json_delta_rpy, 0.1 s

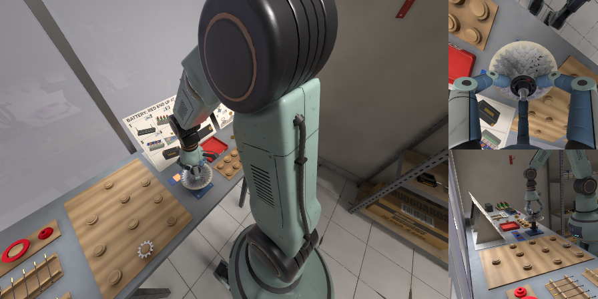R 349 -60 128, 0 1 -100, 3 100 1, 44, tips 0 -30 133, 26 15 132, -26 15 132. Base. Camera 22 149 673, 42 -52 -74, -77 -63 0

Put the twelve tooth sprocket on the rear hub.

{"arm": {"grip": 0.33}}
